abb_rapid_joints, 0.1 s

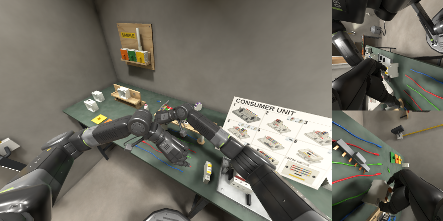R joints 60 6 -61 73 67 -54 -69, 549 127 69, 55 18 -82, -32 95 0, 34, tips 15 13 124, 15 82 126, 6 43 74, -10 40 66, -22 39 59. L joints 57 39 -60 127 86 -66 -74, 329 2 136, 46 -39 -79, 73 68 9, 64, tips 15 8 124, 15 -99 126, 6 -44 74, -10 -40 66, -21 -39 60. Torso joints 320. Base. Head 10 39. Camera 88 16 571, 75 13 -65, 17 -99 0
T_ROB_R: MoveAbsJ [60.0,6.0,-61.0,73.1,67.4,-54.4,-69.3], vmax, fine, tool0;
T_ROB_R: g_MoveTo 34.3;
T_ROB_R: Set_thumb [14.9,13.1,124.5];
T_ROB_R: Set_index [15.0,81.6,125.6];
T_ROB_R: Set_middle [6.5,43.3,74.0];
T_ROB_R: Set_ring [-9.9,40.4,65.8];
T_ROB_R: Set_little [-21.8,39.1,59.1];
T_ROB_L: MoveAbsJ [57.2,38.6,-60.1,126.9,86.0,-66.0,-73.8], vmax, fine, tool0;
T_ROB_L: g_MoveTo 64.3;
T_ROB_L: Set_thumb [15.0,7.8,124.3];
T_ROB_L: Set_index [14.9,-99.0,125.8];
T_ROB_L: Set_middle [6.5,-43.9,74.0];
T_ROB_L: Set_ring [-9.8,-40.2,65.9];
T_ROB_L: Set_little [-21.5,-39.2,59.7];
Set_torso [320.5];
Set_base [0.0,0.0,0.0];
Set_head [9.7,39.0];

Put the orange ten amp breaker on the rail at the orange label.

T_ROB_R: MoveAbsJ [59.8,5.9,-61.1,72.7,67.4,-54.1,-69.6], vmax, fine, tool0;
T_ROB_R: g_MoveTo 24.0;
T_ROB_R: Set_thumb [15.0,18.4,124.5];
T_ROB_R: Set_index [15.0,74.8,125.6];
T_ROB_R: Set_middle [6.5,43.3,74.1];
T_ROB_R: Set_ring [-9.9,40.4,66.0];
T_ROB_R: Set_little [-21.3,39.3,58.7];
T_ROB_L: MoveAbsJ [57.6,27.5,-63.6,119.8,82.3,-64.8,-70.9], vmax, fine, tool0;
T_ROB_L: Set_thumb [15.1,7.9,124.5];
T_ROB_L: Set_index [14.9,-100.9,125.7];
T_ROB_L: Set_middle [6.5,-43.7,73.6];
T_ROB_L: Set_ring [-9.8,-40.3,66.1];
T_ROB_L: Set_little [-21.1,-39.3,59.2];
Set_base [-0.1,0.0,0.0];
Set_head [9.6,38.9];
